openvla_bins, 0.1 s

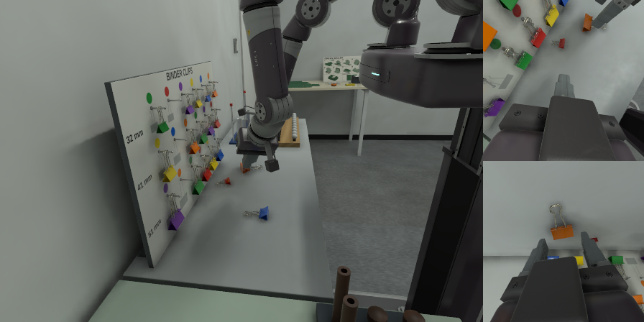R 35 -25 985, -36 89 29, 19 37 -91, 67. L 14 3 742, -24 51 83, 97 5 24, 0. Base. Camera 425, -5 -92 -39

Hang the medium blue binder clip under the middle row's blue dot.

128 128 128 128 128 128 183 129 130 127 126 124 122 109 128 128 128
